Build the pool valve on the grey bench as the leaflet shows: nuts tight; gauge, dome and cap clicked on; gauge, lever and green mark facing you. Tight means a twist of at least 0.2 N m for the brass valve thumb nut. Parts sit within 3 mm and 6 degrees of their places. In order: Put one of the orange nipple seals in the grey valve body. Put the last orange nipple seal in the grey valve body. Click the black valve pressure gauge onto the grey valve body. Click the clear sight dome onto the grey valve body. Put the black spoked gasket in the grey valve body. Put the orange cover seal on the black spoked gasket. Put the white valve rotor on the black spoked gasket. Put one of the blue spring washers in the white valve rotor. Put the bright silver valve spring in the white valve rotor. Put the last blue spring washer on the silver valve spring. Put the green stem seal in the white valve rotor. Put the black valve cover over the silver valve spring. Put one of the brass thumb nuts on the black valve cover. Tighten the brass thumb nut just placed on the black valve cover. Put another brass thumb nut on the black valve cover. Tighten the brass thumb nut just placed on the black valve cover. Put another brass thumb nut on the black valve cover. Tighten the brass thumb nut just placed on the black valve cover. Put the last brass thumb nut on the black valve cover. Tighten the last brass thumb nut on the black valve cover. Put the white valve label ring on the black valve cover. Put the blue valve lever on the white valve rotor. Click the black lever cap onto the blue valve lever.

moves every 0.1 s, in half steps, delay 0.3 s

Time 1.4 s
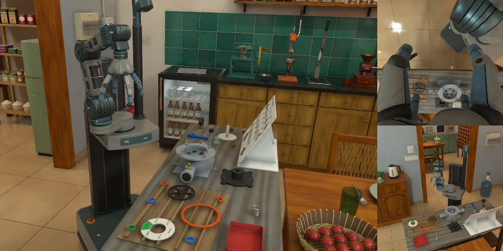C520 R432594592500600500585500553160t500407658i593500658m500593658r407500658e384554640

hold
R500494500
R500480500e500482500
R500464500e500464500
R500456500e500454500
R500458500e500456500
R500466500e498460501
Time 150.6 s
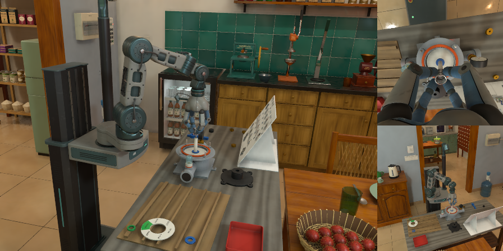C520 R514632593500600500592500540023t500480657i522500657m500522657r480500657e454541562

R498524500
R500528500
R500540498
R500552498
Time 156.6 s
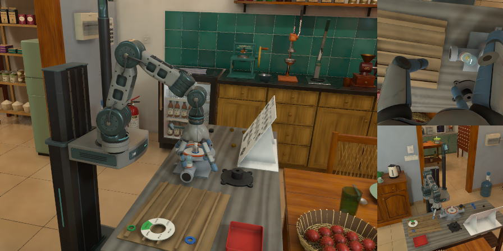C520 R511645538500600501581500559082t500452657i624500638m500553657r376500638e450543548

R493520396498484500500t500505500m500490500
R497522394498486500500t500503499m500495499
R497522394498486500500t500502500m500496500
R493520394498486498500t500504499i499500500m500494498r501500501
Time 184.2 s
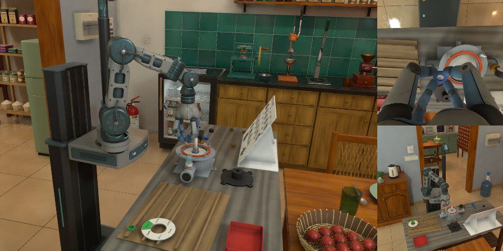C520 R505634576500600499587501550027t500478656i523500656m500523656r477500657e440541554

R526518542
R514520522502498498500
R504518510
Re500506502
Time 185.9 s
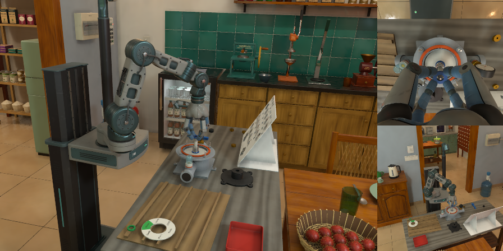C520 R514640593500600500586500551027t500478656i523500656m500523656r477500657e456544563

R500532498
R500522498
R500512500
R500504500
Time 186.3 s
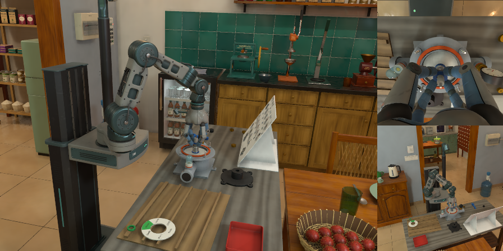C520 R514647593500600500586500551027t500478656i523500656m500523656r477500657e459545564

hold
hold
Rt500509496i486500494m500486494r515500493
Rt500503499i495500498m500495498r505500498
Rt500499500i501500500m500501500r499500500
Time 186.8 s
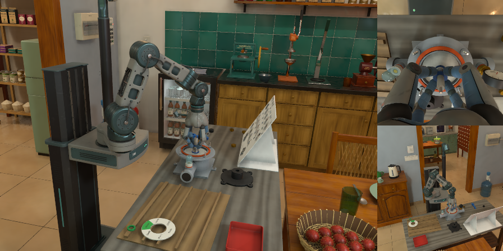C520 R514649593500600500586500551027t500478656i523500656m500523656r477500657e460546565

Rt500497500i503500500m500503500r497500500
Rt500495500i505500500m500505500r495500500
hold
Rt500496500m500502500r496500500
Ri502500500m500502500r497500500
Rt500498500i502500500
Rt500498501m500502501
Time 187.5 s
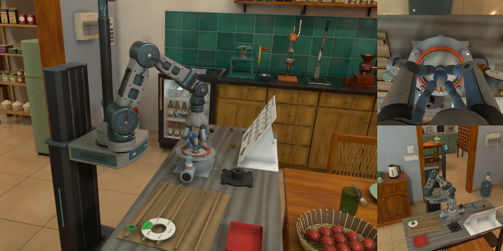C520 R514649593500600500586500551036t500473657i528500657m500528657r473500657e460546565

Ri501500501r499500501
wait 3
R500484500
R500466500
R500440498
R496426492
R490434478
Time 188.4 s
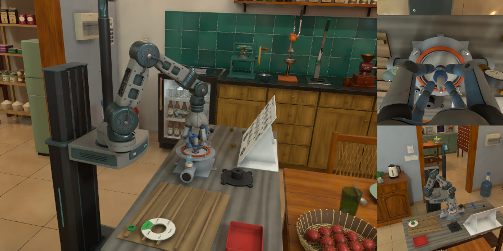C520 R514649593500600500586500551043t500469658i531500658m500531658r469500658e460545565

R482452460500502502500
R473480436
R463504420
R457518410500502500500
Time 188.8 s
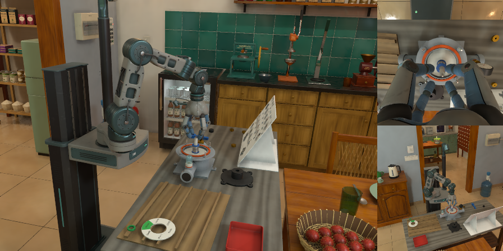C520 R513635591501600500586500551043t500469658i531500658m500531658r469500658e453543561

R457522406
R455524404
R455524404498502500500
R455524404
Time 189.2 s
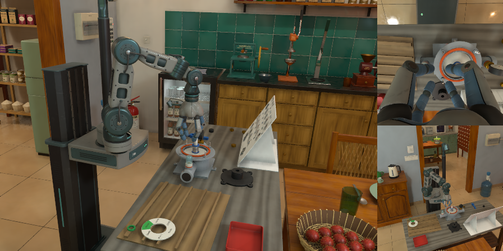C520 R506634575500600500586500550043t500469658i531500658m500531658r469500658e443541555

R455524404498502502500
R455524404500502502500
R457524404500502500500
R457524404
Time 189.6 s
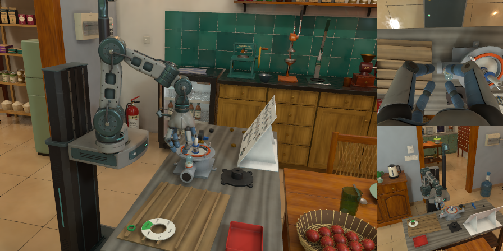C520 R498638557500600500587500549043t500469658i531500658m500531658r469500658e432541550

R457524406498502500500
R455524406498504500500e488508476
R455524404
R455524404
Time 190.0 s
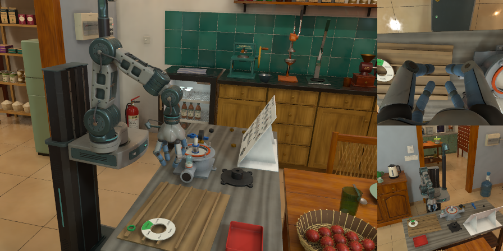C520 R487644534500600501587500549043t500469658i531500658m500531658r469500658e428541548

R459524404498502500500
R457524404
R455522404
R455524404498502500500
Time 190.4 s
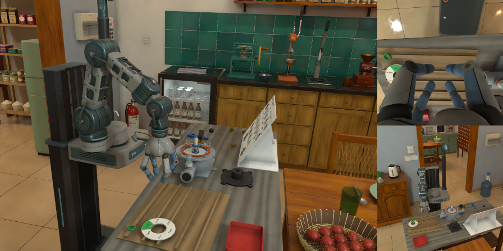C520 R478650514500600501588500547043t500469658i531500658m500531658r469500658e426543542

R457524406
R459524410500502500500
R463522418
R469524434498502500500
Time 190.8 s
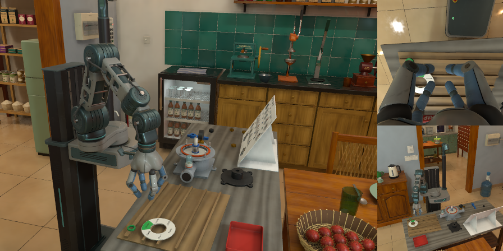C520 R468655493500600500589500546043t500469658i531500658m500531658r469500658e427546533

R476526452
R488524472
R496518488
R500508498
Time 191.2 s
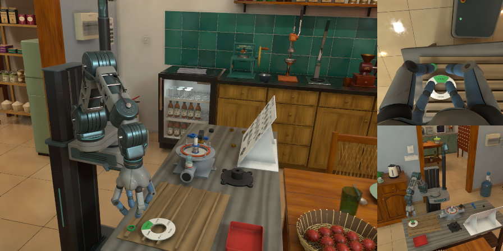C520 R460660476500600501589500545043t500469658i531500658m500531658r469500658e427551522

R500502500
hold
hold
hold
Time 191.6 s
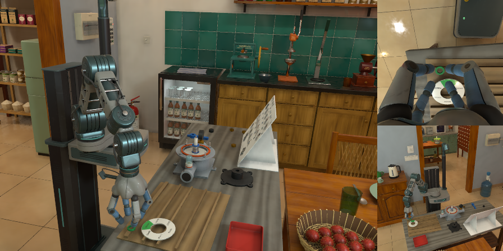C520 R458664472500600500589500545043t500469658i531500658m500531658r469500658e428553519

R500510500t500502499i496500499m500496499r504500499e496508498
R500524500t500507497i489500496m500490496r511500496
R498534500t500503499i496500498m500496498r505500498
R500536500t500507498i490500496m500490496r510500496
R500530502t500499502i503500502m500502502r497500502
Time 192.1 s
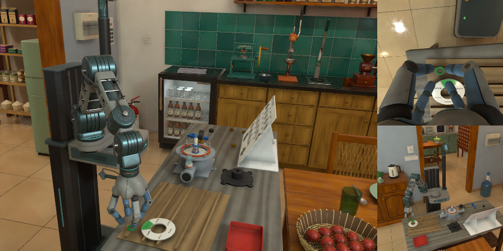C520 R459665472500600500589500545042t500469658i530500658m500530658r470500658e428554518

R500518502t500501500i497500500m500497500r503500500
R500508500t500496502i505500503m500506503r495500503
Rt500499501m500503502
hold
